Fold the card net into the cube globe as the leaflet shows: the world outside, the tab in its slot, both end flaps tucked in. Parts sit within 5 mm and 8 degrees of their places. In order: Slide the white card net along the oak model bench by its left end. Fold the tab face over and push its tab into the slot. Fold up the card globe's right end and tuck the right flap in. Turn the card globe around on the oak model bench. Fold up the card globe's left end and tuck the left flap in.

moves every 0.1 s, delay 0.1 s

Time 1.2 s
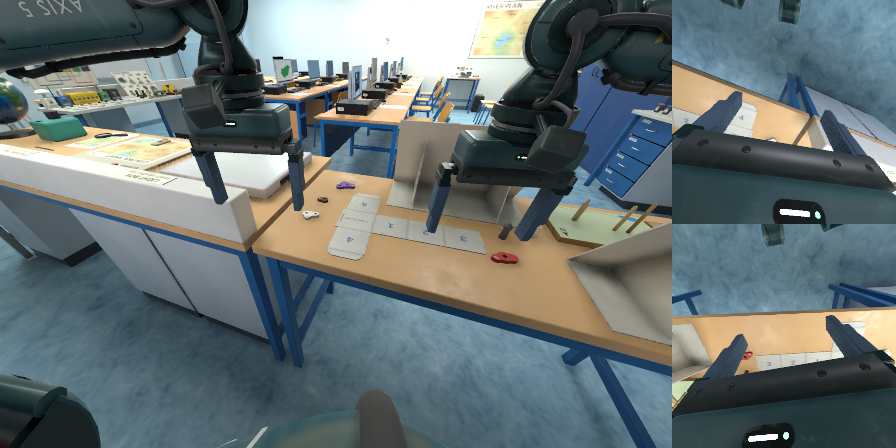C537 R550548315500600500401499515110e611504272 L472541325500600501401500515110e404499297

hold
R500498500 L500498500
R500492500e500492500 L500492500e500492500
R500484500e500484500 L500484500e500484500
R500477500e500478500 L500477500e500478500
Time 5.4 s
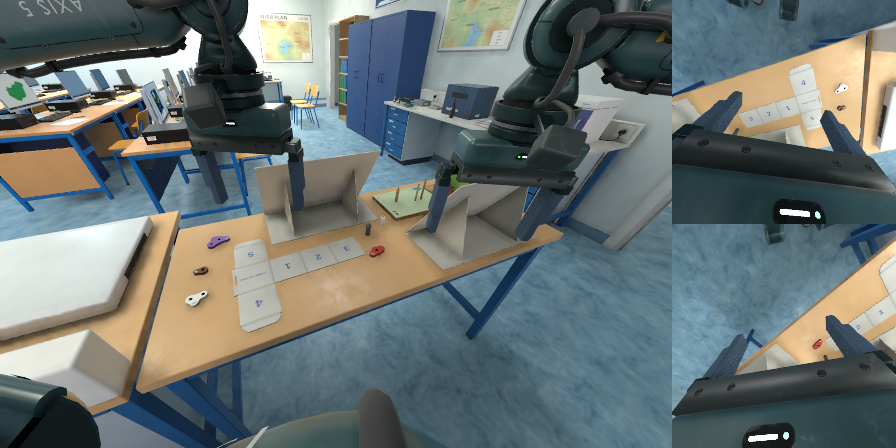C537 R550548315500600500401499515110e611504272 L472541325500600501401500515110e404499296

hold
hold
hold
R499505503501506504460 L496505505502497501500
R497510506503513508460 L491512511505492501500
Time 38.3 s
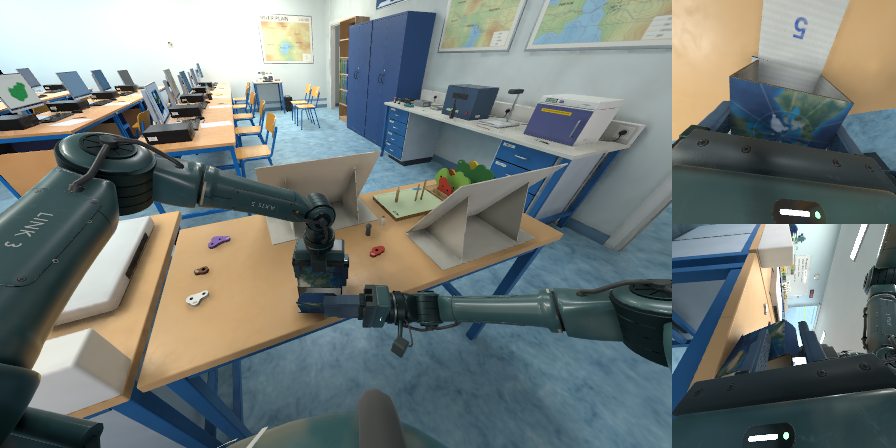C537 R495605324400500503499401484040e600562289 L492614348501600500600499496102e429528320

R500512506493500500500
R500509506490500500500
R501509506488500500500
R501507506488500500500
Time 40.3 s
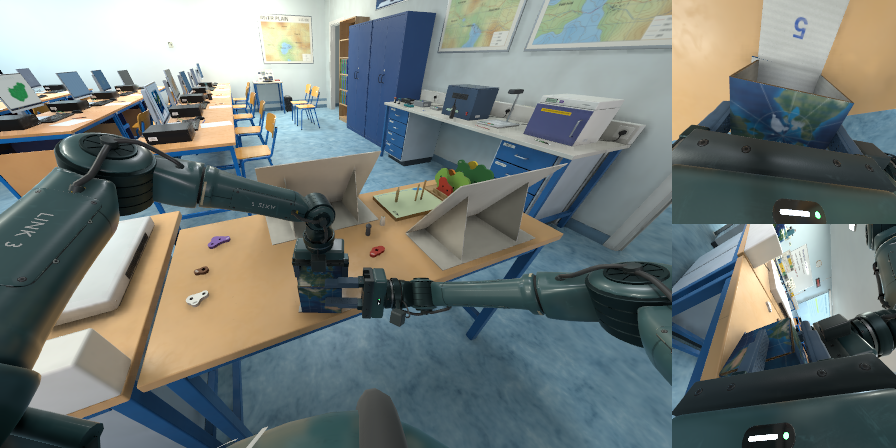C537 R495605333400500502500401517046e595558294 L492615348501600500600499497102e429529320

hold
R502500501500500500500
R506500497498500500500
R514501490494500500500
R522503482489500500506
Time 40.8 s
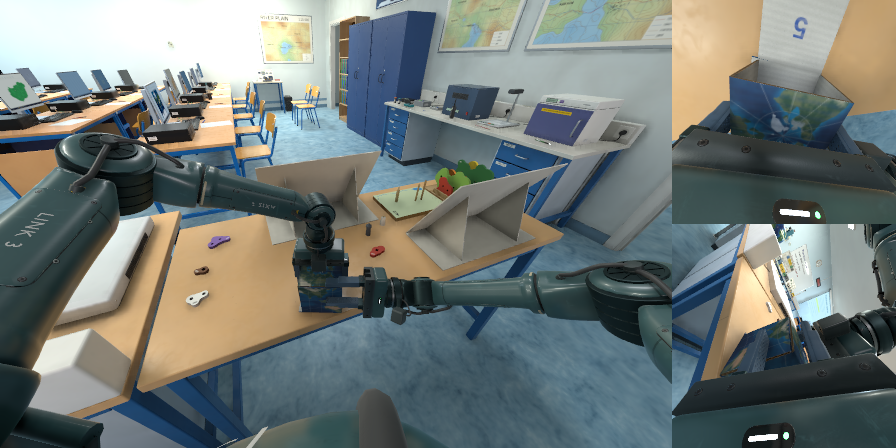C537 R496604332400500502500402519046e596558294 L492614348501600500600499497102e429528320

R531506478485500500500
R537509474482500500506
R537514470481500501500
R533518468481500501503
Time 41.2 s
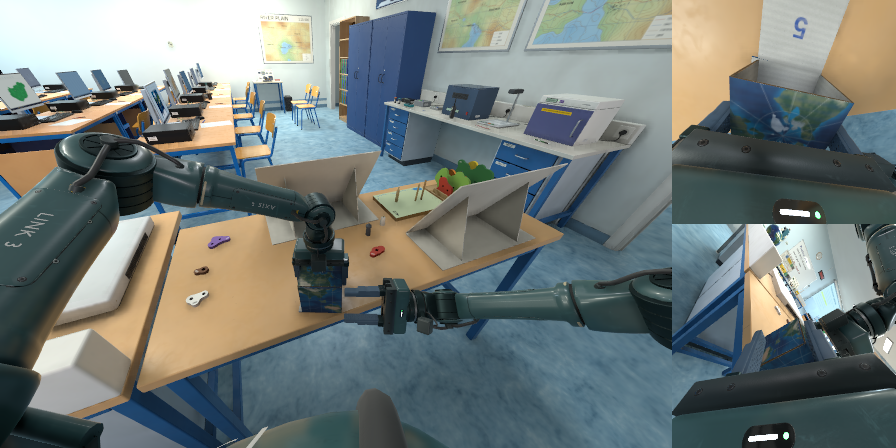C537 R508607324400501503500407538056e605555288 L492615348501600500600499497102e429528320

R527521468483499501500
R521520470486499500500
R515516477489499500500
R509510486493499500500
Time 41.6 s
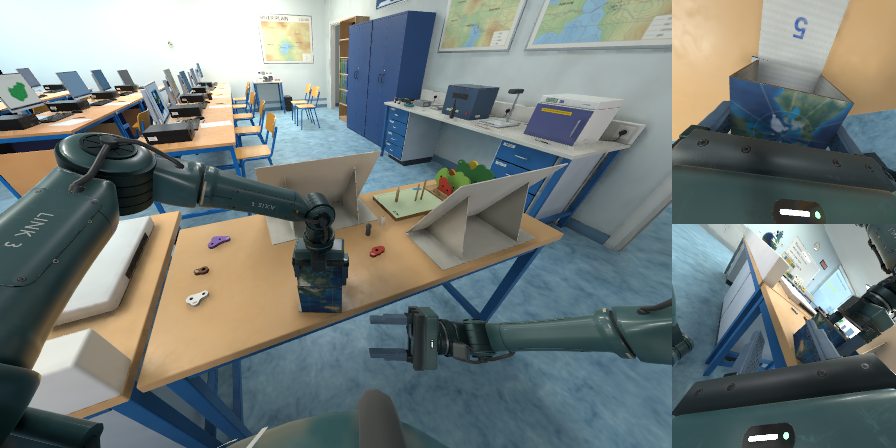C537 R519614310400500502501419559059e612556281 L492614348501600500600499497102e429528320

R504506493
R501502497499500500500
hold
hold
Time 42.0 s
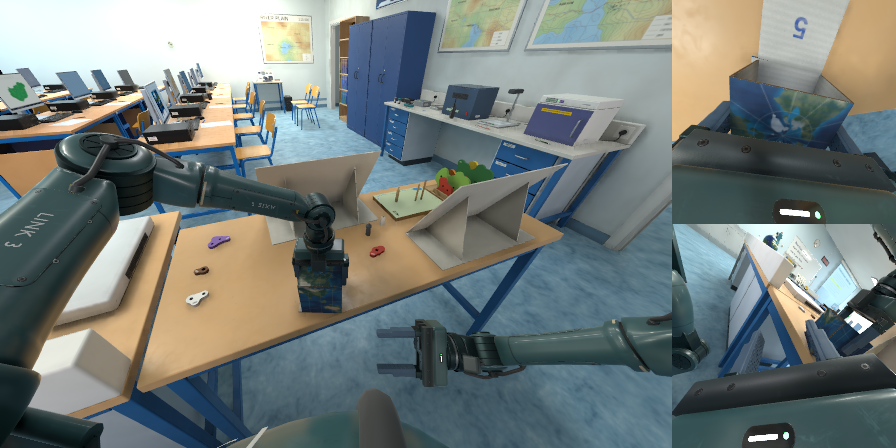C537 R522617306400500502501423564059e613557280 L492615348501600500600499496102e429528320

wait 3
R500500501
hold
R500500501
hold
hold
L499495499
L499485500499501501500
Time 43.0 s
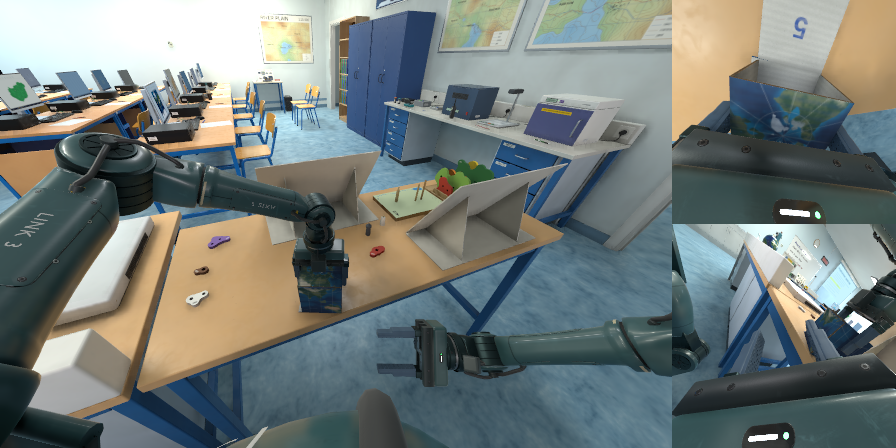C537 R522617306400500502501423564059e613557280 L492615348501600500600499496102e429528320

L501478502500504501500
L501481501500508500500
L502489500500517500500
L501497501500527500500
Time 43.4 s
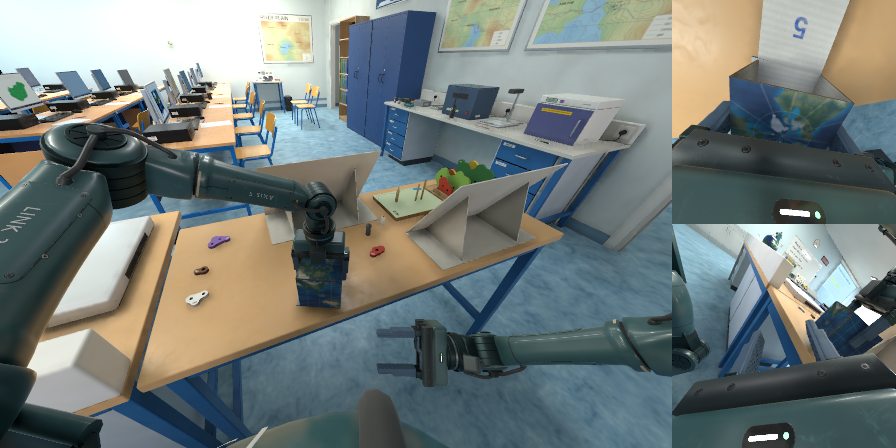C537 R522617306400500502501423564059e613557280 L492608348500600500600500490102e428525319

L502500501500535500500
L502500500500540499500
L502500499500544499500e499502500
L502500499500547499500
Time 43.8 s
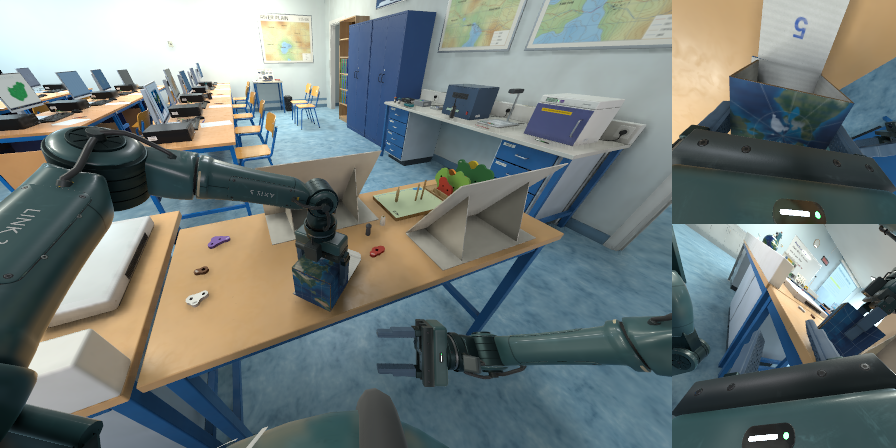C537 R522617306400500502501423564059e613557280 L493607348500600500585500447102e428527320

L502500499500550500500
L501500498500552500500
L501501497500554499500
L501501497499554499500e498503500
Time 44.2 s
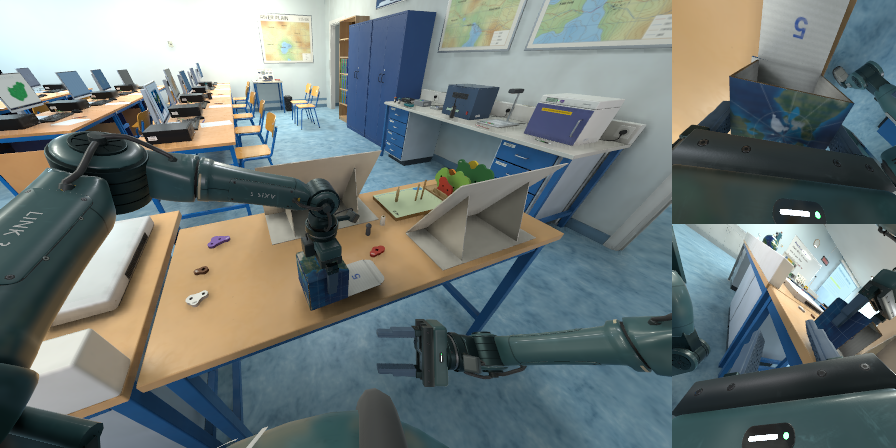C537 R522617306400500502501423564059e613557279 L493607347500600500530500404102e428528320

L500500497500554500500
L500500497500554500500
L499501497500552499500
L499503497499550499500
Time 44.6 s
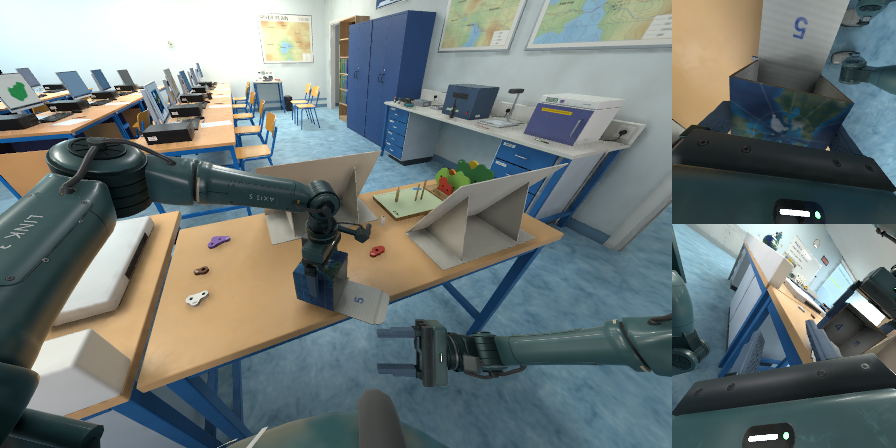C537 R522617306400500502501423564059e613557280 L493607346500600500455500411102e427530320

L499505497500547500500
L499507498500543500500e499503500
L499508499500538499500e499503500
L499508499500534499500e499503500
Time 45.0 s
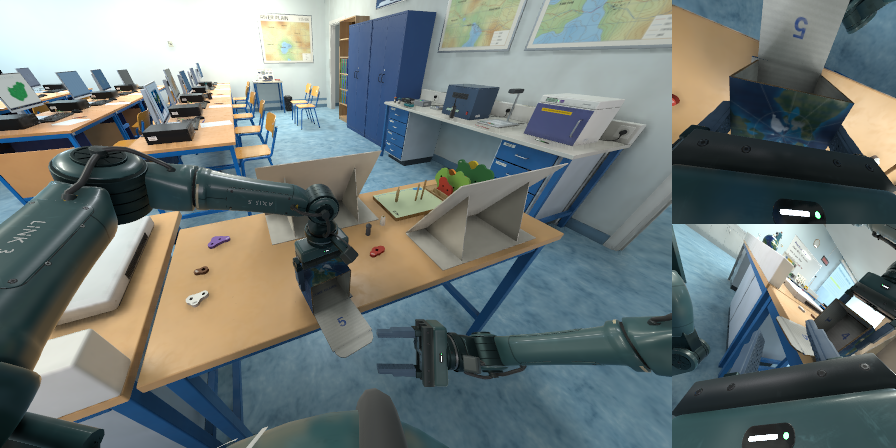C537 R522617306400500502501423564059e613557280 L493609345500600500409500459102e426532320

L498506499500528500500
L499504499500522500500
L500503500500513500500
hold
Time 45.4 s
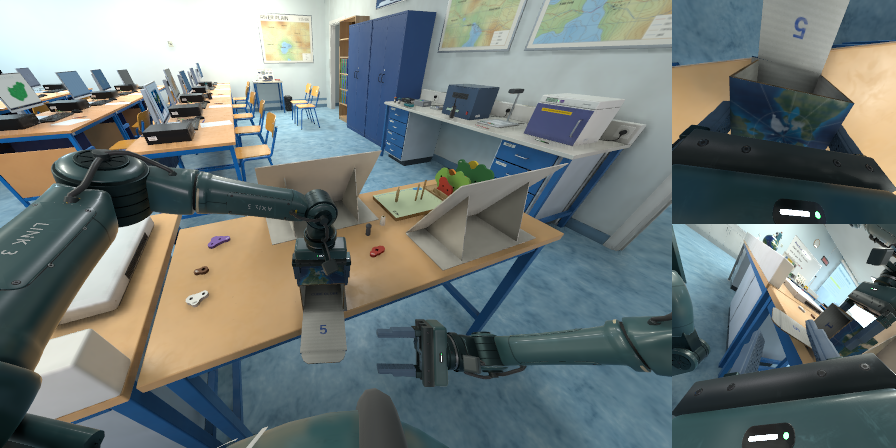C537 R522617306400500502501423564059e613557280 L492611345500600500400500499102e426533320

L500500500500501500500
hold
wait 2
L500505500
L500509500
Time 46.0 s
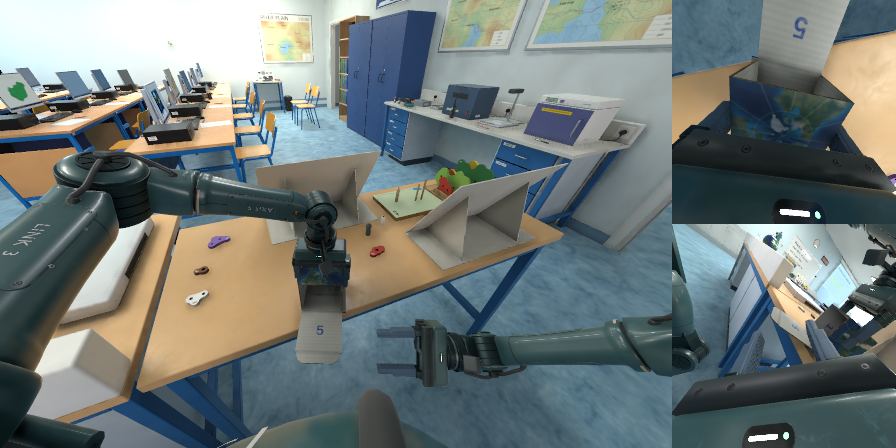C537 R522617306400500502501423564059e613557280 L492612345500600500400500504102e426534320

L500512500
L500510500
hold
L499507500
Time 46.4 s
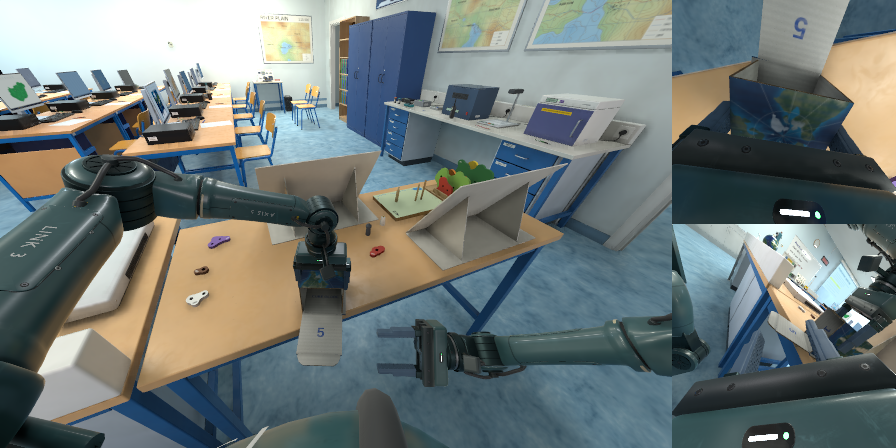C537 R522617306400500502501423564059e613557280 L493615345499600501400499504103e427535321

hold
hold
R497502501504500500492
R493505500509500500500
R487510499517500500492
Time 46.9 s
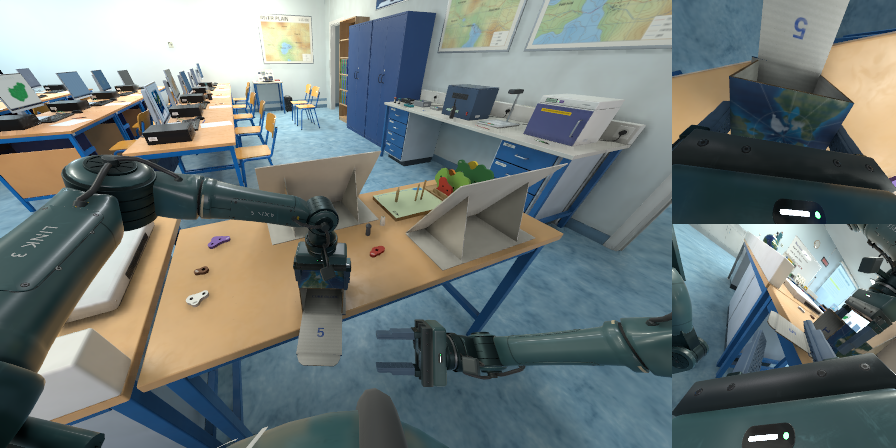C537 R521617306400500502501421561051e613557280 L493615345499600501400499504102e427535321

R483513499523500500492
R480515499528500500492e489520502
R478516499530500499492
R477515499527500499492
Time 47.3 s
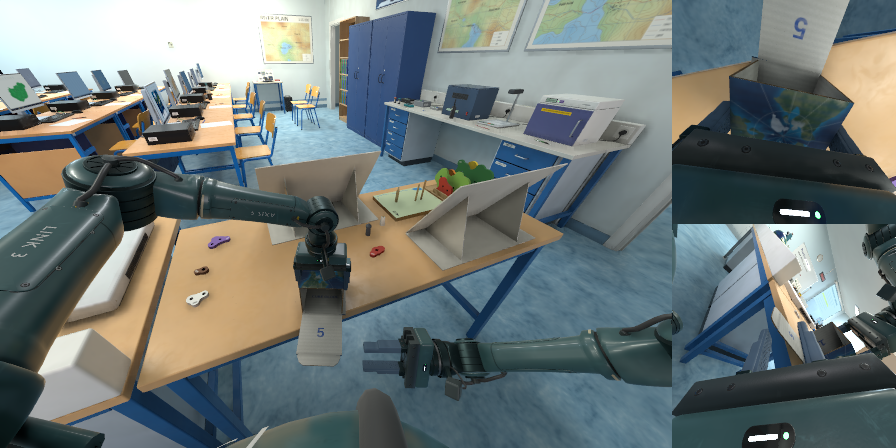C537 R514623306400500501501405531035e610565280 L493615345499600501400499504102e426535321

R476513499523500500492
R475508500515501500494
R474504500508501500500
R476502501503500500500
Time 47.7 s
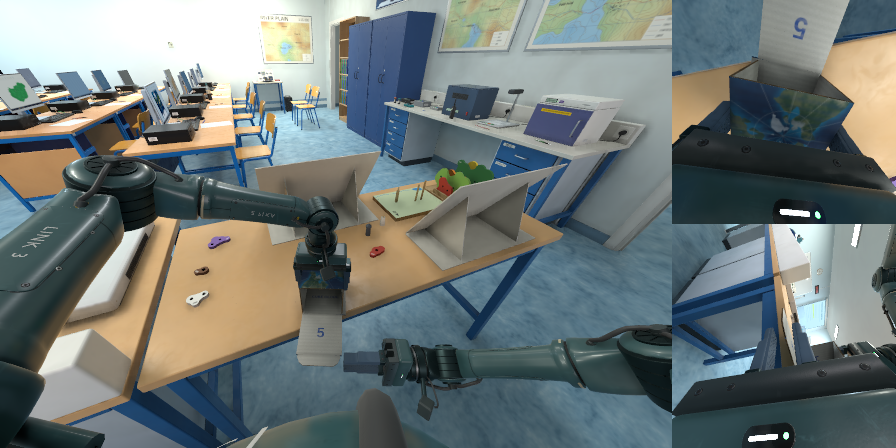C537 R504627305400500502500400503024e605573281 L493615345499600501400499504102e427535321

R477501501
R483500501
R488500501
hold
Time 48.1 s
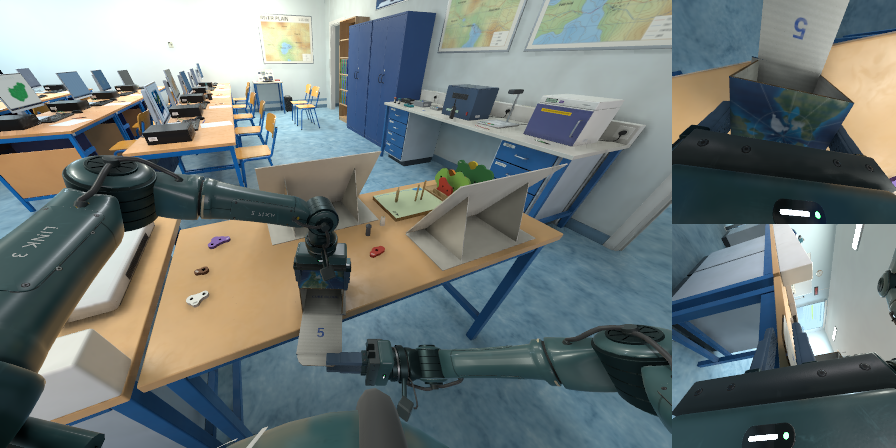C537 R495628305400499502501400501024e600576283 L493615345499600501400499504102e427535321

hold
hold
hold
R500500501500500500492
hold
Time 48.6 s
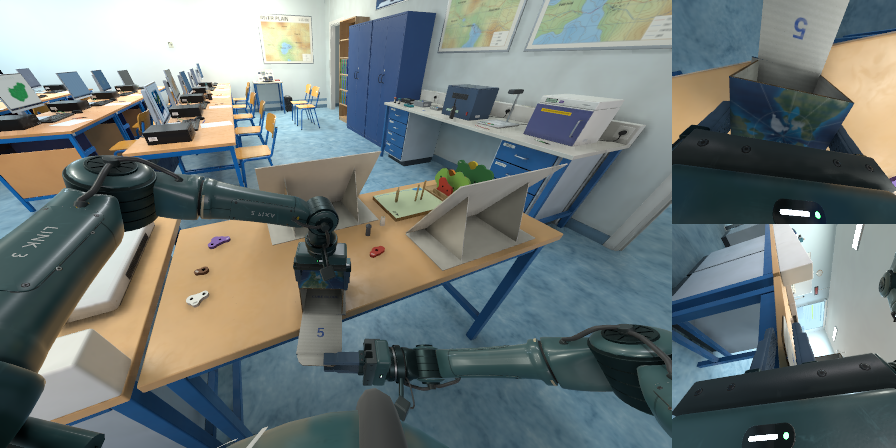C537 R494628305400500502500400501024e599576283 L493615345499600501400499504102e427535321

R500501501500500500492
R500501501500500500493
R500501500500500500495
R500500500500500500497
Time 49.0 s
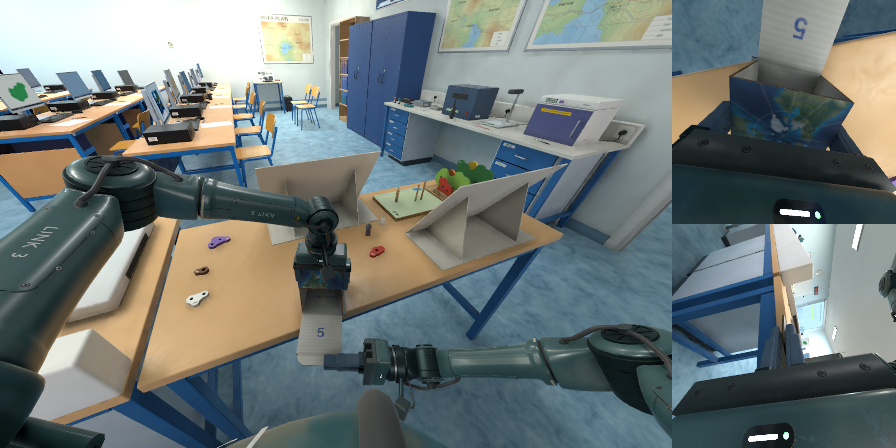C537 R495628306400500502500400501005e599577283 L493615345499600501400499504102e427535321

hold
R500500501499500500497
hold
hold
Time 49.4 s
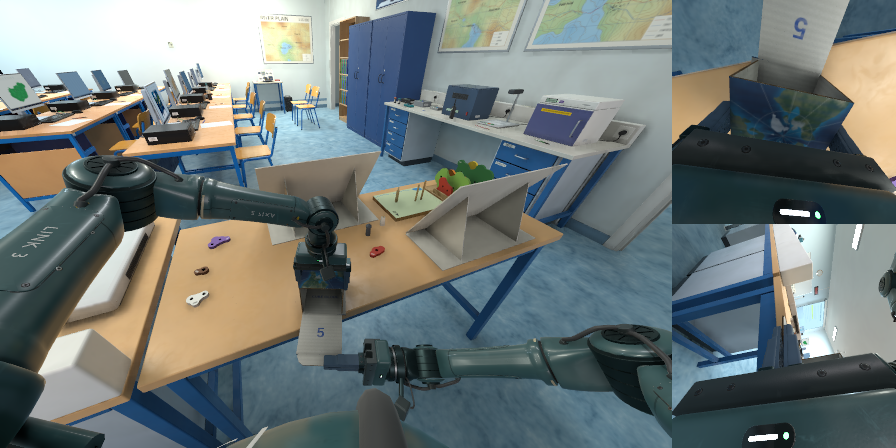C537 R494628305400500502501400502002e599577283 L493615345499600501400499504102e427535321

R500500501499500500500
R500499501492500500500
R500498501482500500500
R500496502468500500500
R500495503458500500500
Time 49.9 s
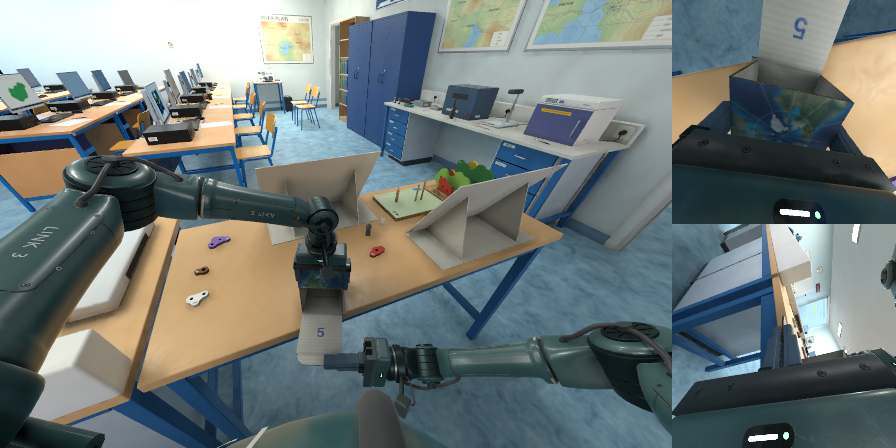C537 R494627305400499502501401513002e599575284 L493615345499600501400499504102e427535321

R500495504451500500500
R500495505447500500500
R500495507445500500500
R500496508445500500500e494487510
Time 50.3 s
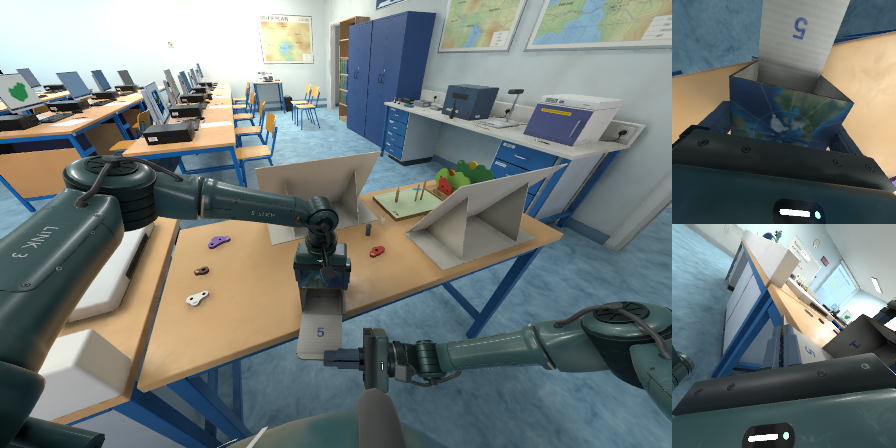C537 R494624307400499502502430571002e597570288 L493615345499600500400499504102e427535321

R500498508446500500500e497493505 L499507500499501499500
R500499508450500500500e497495504
R500500507455500499500e498497503
R500501506462499499500e498498502
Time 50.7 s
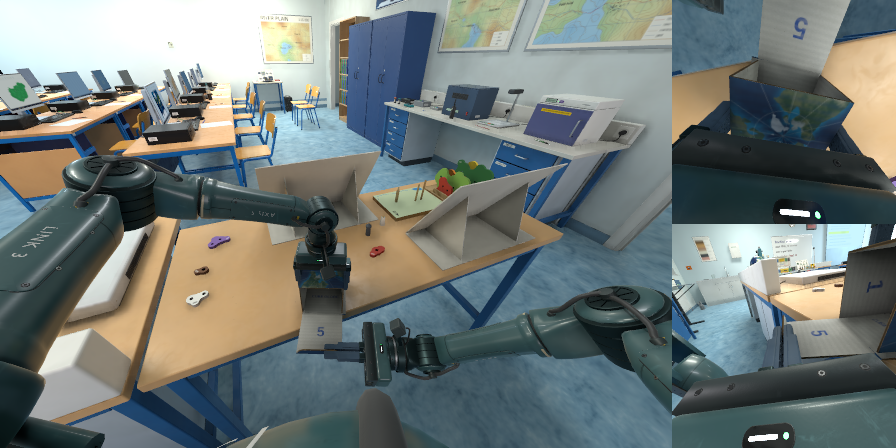C537 R495623309400499502502498600002e595567291 L493615345499600500400499503102e426535321

R500501505473499499500
R499501503484500499500
R499502501497500499500
R499503500509499499538
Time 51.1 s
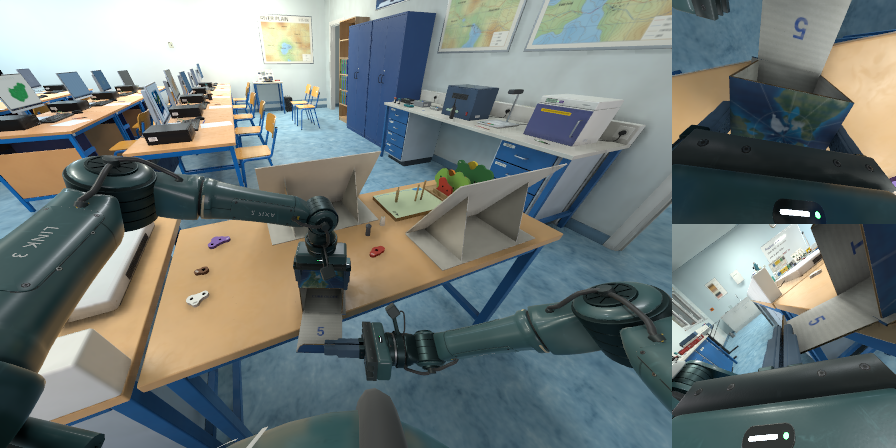C537 R495622311400499502502537593002e594566292 L493615345499600500400499503102e427535321

R500502497525499499500
R500501496538500499500
R499501494546500499500 L499507499
R499502494547500499500
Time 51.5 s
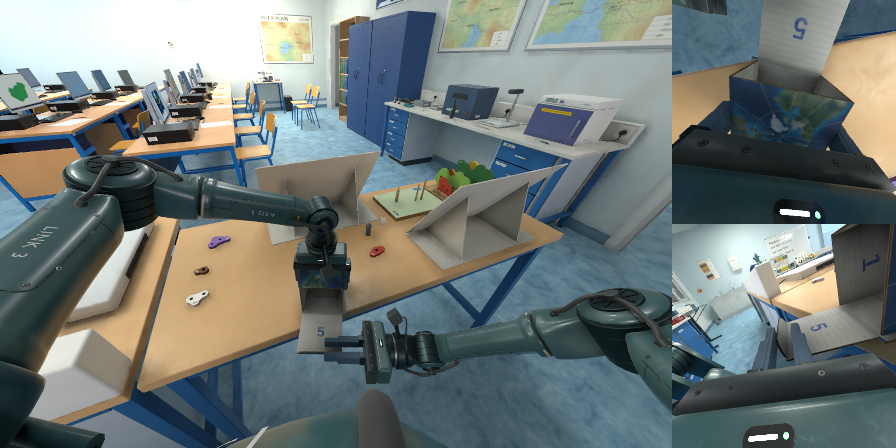C537 R495623310400500502502506600024e596568290 L493615345499600500400499503102e427535321

R500503495541499500500
R500504497532499500500
R500503499519500500500
R500502500508500500500
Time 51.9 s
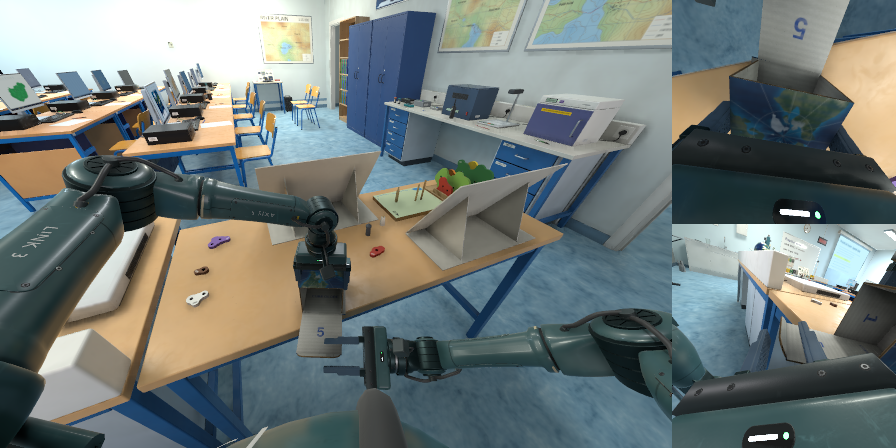C537 R494624307400500502502450586040e599572286 L493615345499600500400499504102e427535321

hold
hold
R500501504517501499500
R500501508534502499500e502504496
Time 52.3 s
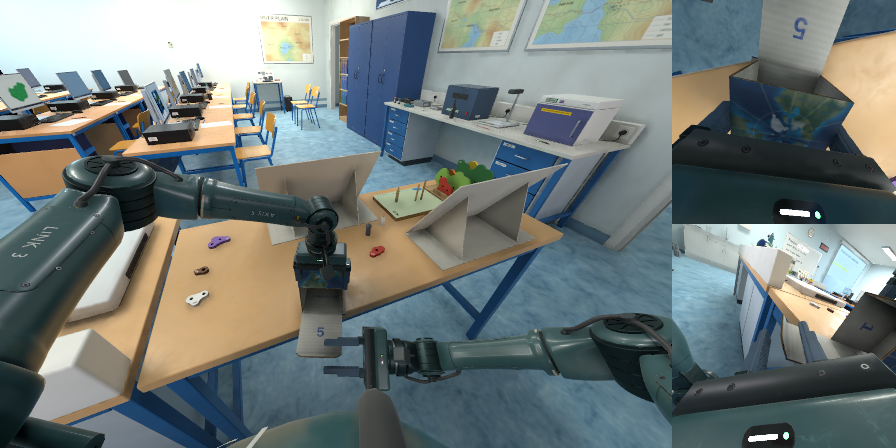C537 R495624307400500502502443582040e599573285 L493615345499600500400499504102e427535321

R500497509540501499500e502501498
R500491508536500499500e503495501
R500484506528500499500e505489503
R500478504520500499500e507487502
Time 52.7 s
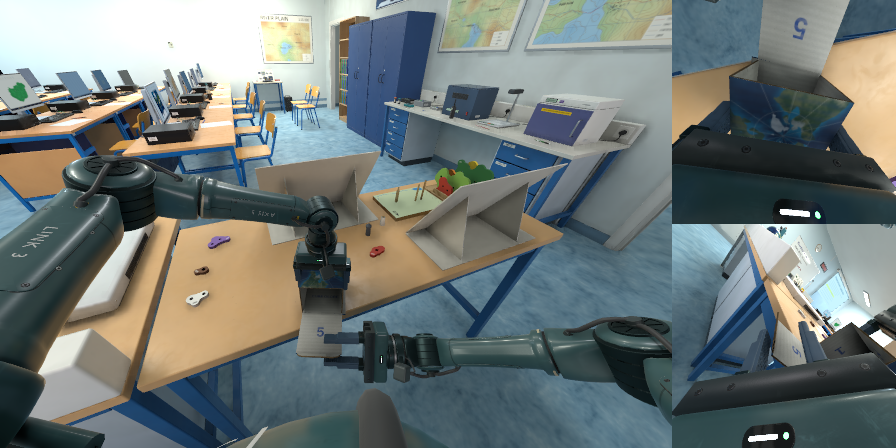C537 R495623310400500503501411545040e600573284 L493615345499600500400499504102e427535321

R500475506515500500500e508486501
R500475508513500500500e507486502
R500477511513500500500e504484505
R500479514514500499500e501482507
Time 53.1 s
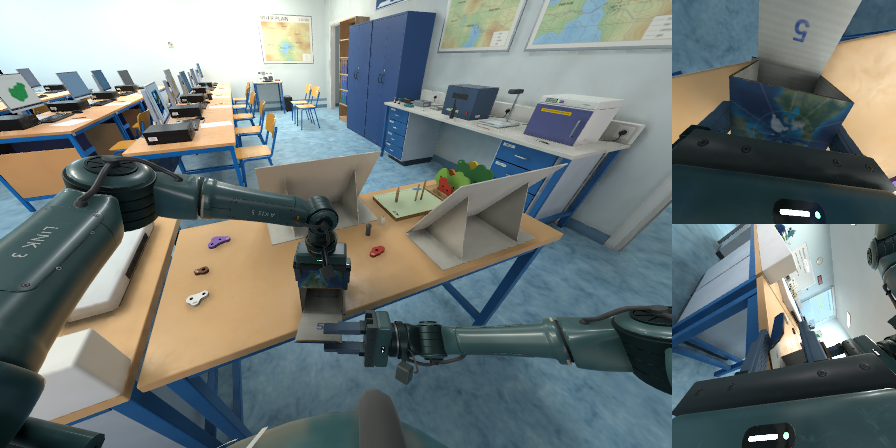C537 R495613312400500503501402521041e603568285 L493615345499600500400499504102e426535321

R500482516516500499500e500485506
R500485517517500500500e499491504
R501490517517500500500e496492506
R501494517515500500500e493492508
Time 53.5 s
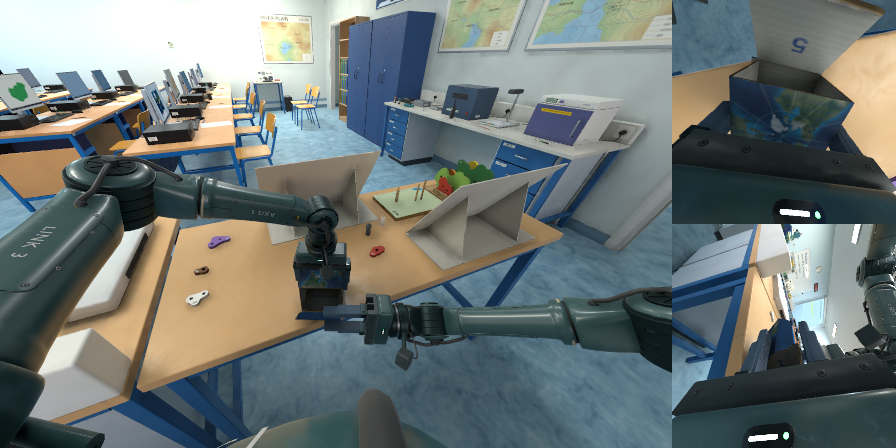C537 R495605318400500504500400499040e603562287 L493615345499600500400499504102e426535321

R500503513
R500510508
R500514506
R500514506497500500500
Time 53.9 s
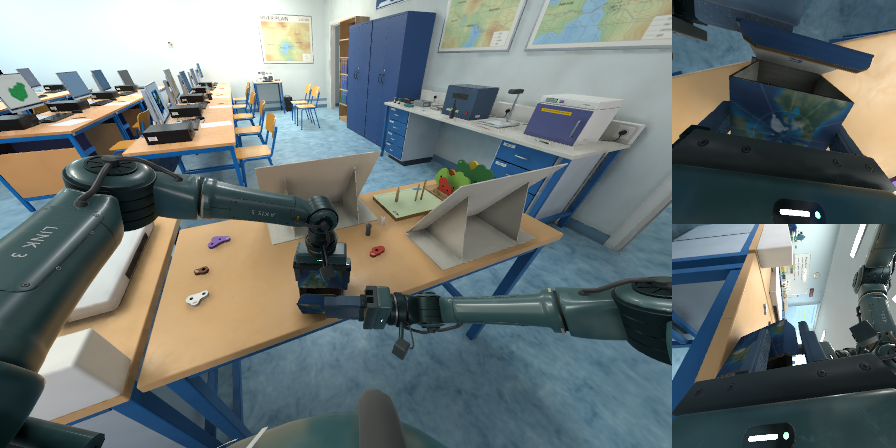C537 R495605323400500503500401485040e601561290 L493615345499600500400499504102e426535321

R500512506493500500500
R500509506490500500500
R501508506488500499500
R501506506487500499500
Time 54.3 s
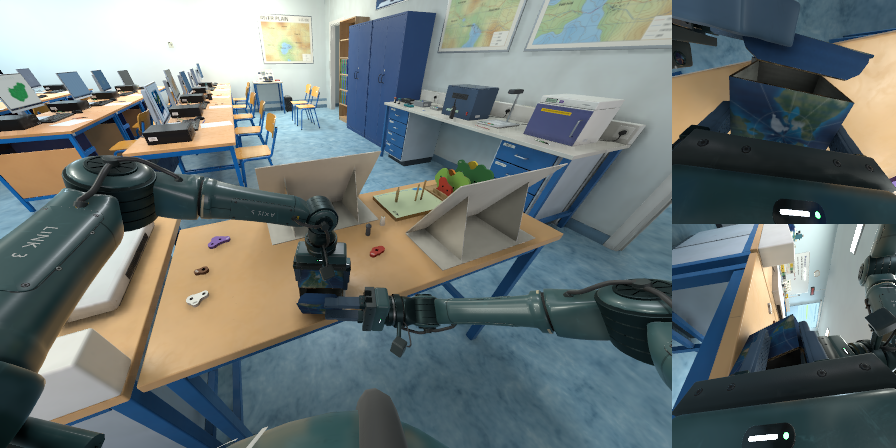C537 R495609325400499503500400493042e598563291 L492615345499600500400499504102e426535321

R501504508486500500500
R501503510486501500500
R501503509490501499500
R501504507
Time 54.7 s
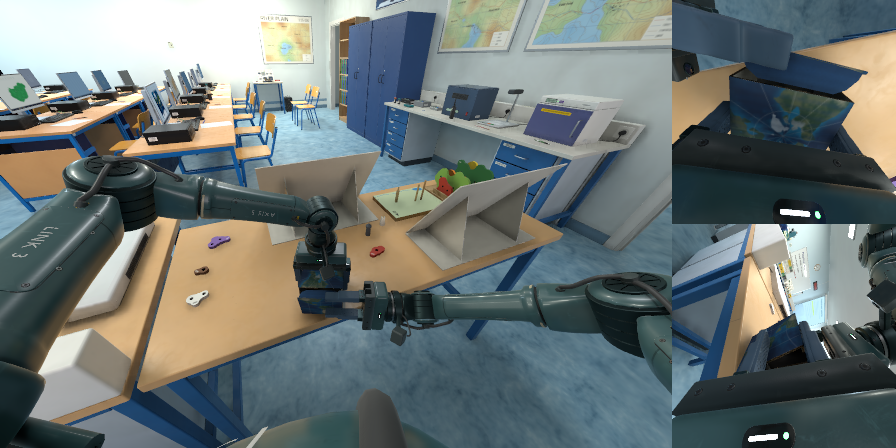C537 R495609328400499503502401511043e596561293 L493615345499600500400499504102e427535321

R501504505
R501503504499500499503
R501499503
R500494503498500499500
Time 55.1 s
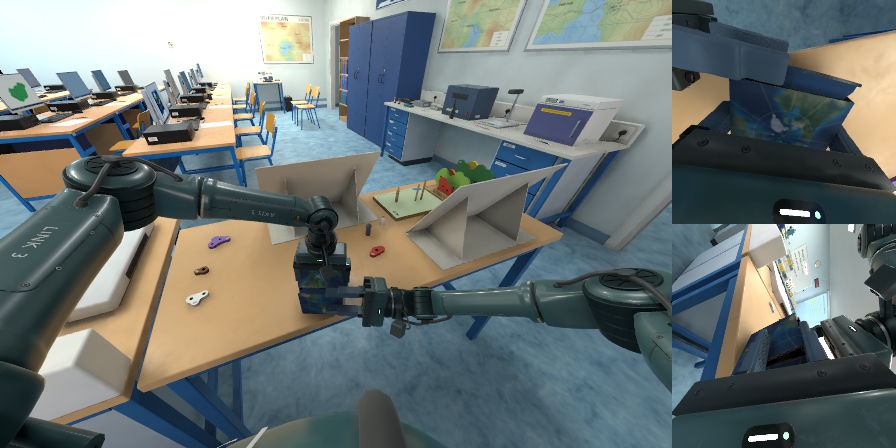C537 R495608330400499503501401514042e595560293 L493615345499600500400499504102e427535321

R500490503
R500489503
R500493504
R500498506
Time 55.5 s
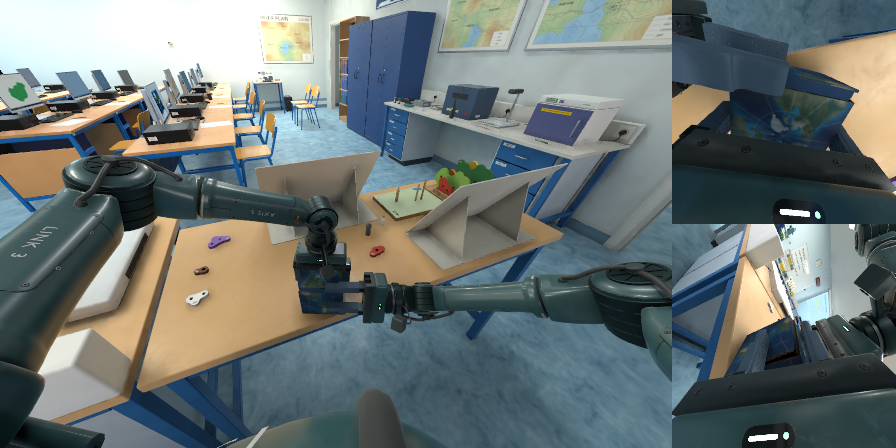C537 R495605330400500503500401516045e596558293 L493615345499600500400499504102e426535321

R500500507
R500500506499500500500
R500500506
hold
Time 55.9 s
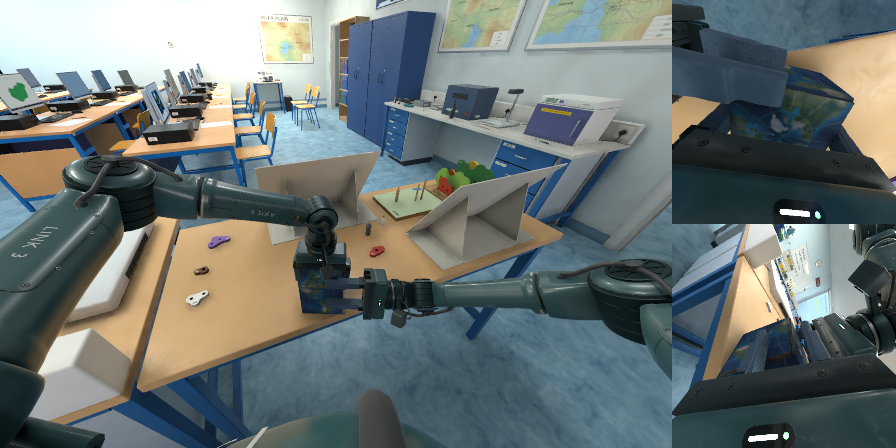C537 R495604332400500503500401517046e595557294 L492615345499600500400499503102e426535321

hold
hold
R504500500499501500500
R509501494496501500503
R521503485490500500500
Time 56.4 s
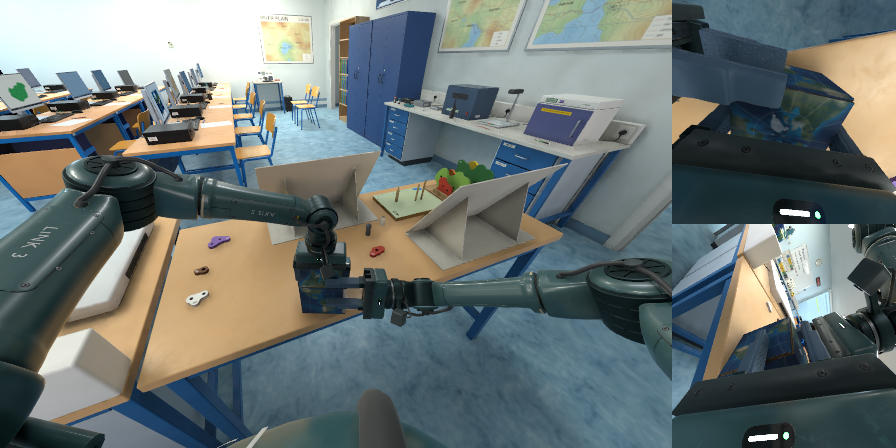C537 R496604332400500503501402518045e595557294 L493615345499600500400499503102e427535320

R531505476484500500508 L500507498499501499510
R539510469480500500500
R541515465478500501504 L500504499
R538521462479499501500
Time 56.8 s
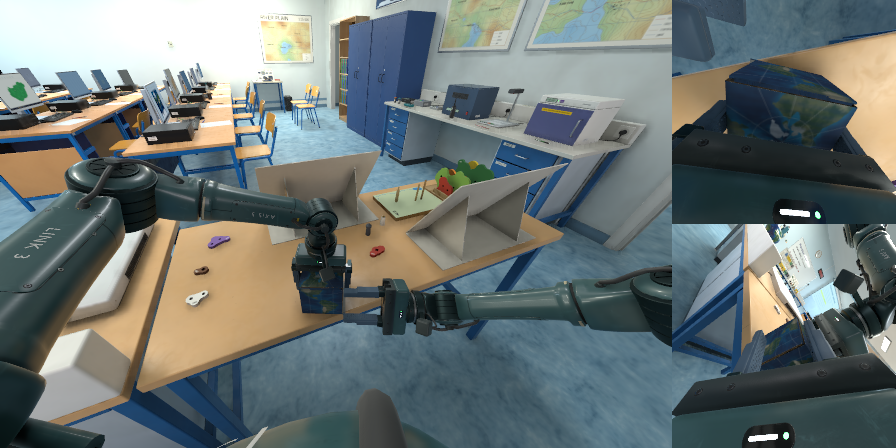C537 R507606323400501504501407538054e605554288 L492616345500600499400500504110e427536320

R530524462481499501500
R520521470485499501500
R512514480490499500500 L500499500
R506507490495499500500 L500495500
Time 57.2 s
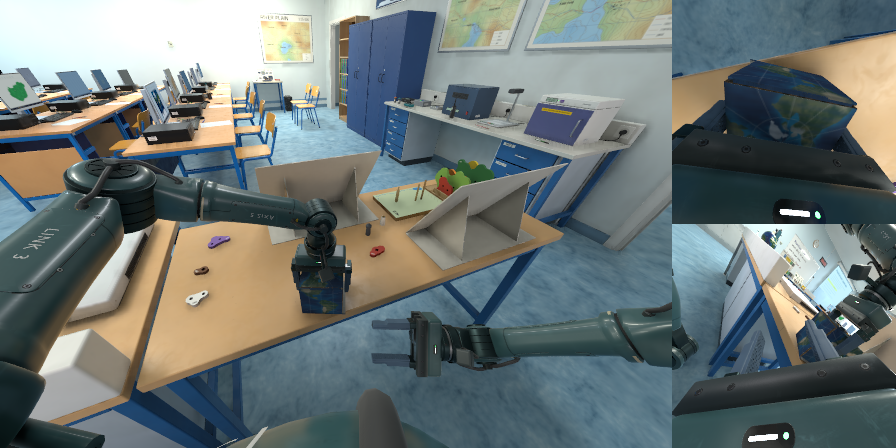C537 R520615308400500503502421561058e613556281 L492616345500600499400500504110e426536320

R503503496498499500503 L500488501
L500478501
L500470501
L500463500
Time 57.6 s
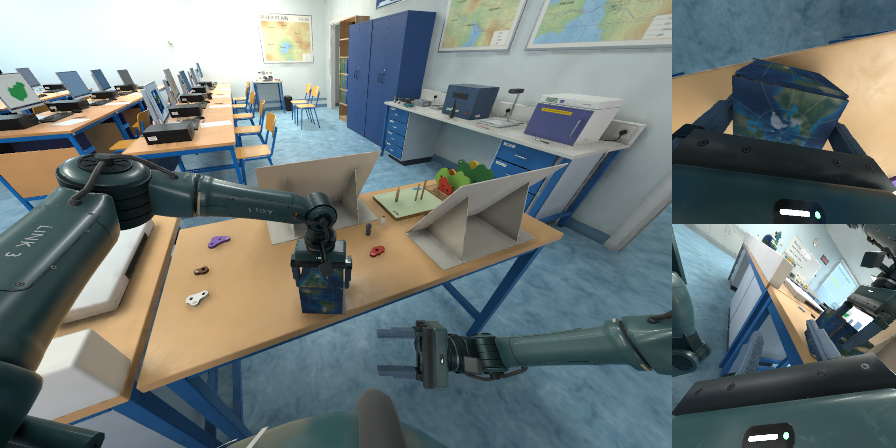C537 R522617306400500502501424565061e613556280 L492611345500600500400500504110e425534320

L500460500
L500461500
L500465500
L500475501
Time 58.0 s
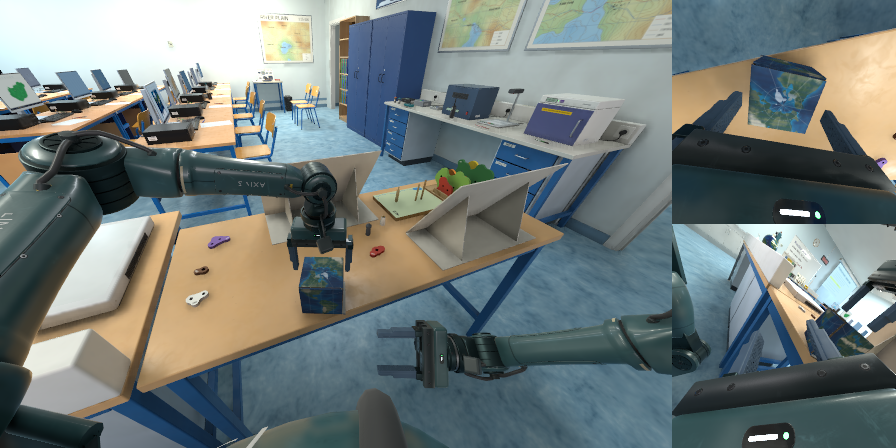C537 R522617306400500502501424565061e613556280 L492595345500600500400500504110e423527318

L500485501
R500501500 L500493500
L501496500e502494499
L500499500
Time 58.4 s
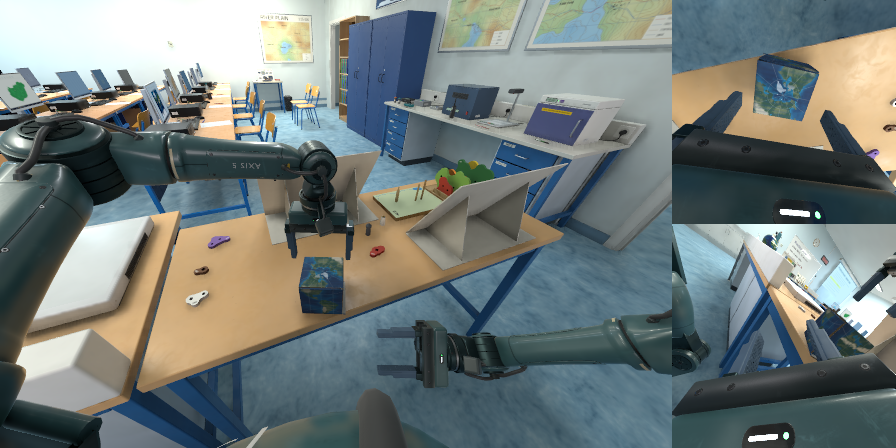C537 R522617306400500502501424565061e613556280 L492588345500600500400500504110e423523318

hold
hold
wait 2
R500500499
hold
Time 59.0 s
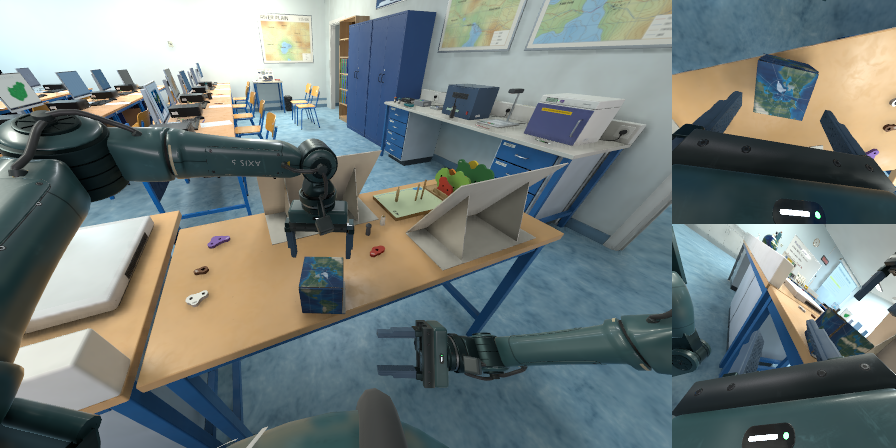C537 R522617306400500502501424565061e613556280 L492587345500600499400500504110e423522317

hold
hold
hold
hold
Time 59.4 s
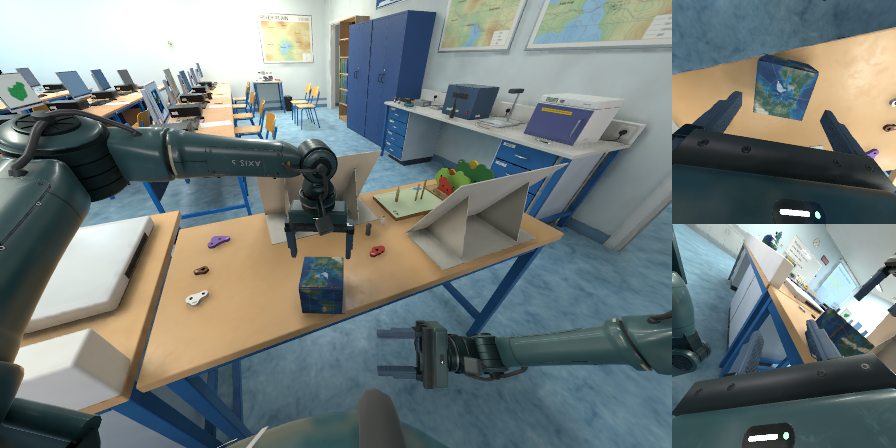C537 R522617305400500502501424565061e613556280 L492587345500600499400500504110e423522317

hold
hold
hold
hold
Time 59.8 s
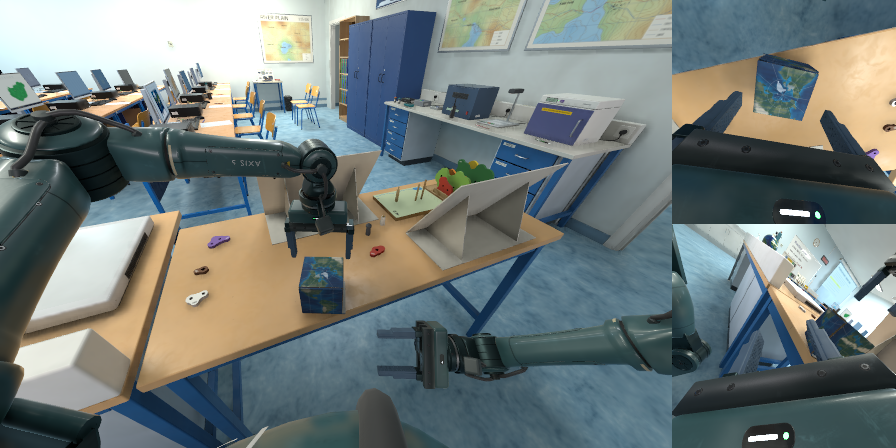C537 R522617305400500502501424565061e613556280 L492587345500600499400500504110e423522317

done
